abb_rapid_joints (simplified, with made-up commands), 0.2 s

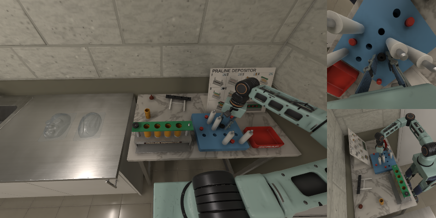R joints 89 77 89 114 -79 84 -122, 402 -236 57, 0 0 -100, 55 84 0, 29. Torso joints 411. Base. Camera -1 132 646, 68 -2 -74, -3 -100 0
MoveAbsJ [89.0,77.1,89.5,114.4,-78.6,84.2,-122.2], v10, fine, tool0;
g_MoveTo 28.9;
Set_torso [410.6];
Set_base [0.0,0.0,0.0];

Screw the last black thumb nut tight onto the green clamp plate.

MoveAbsJ [89.3,75.3,91.4,113.9,-76.2,85.3,-122.7], v100, fine, tool0;
g_MoveTo 19.1;
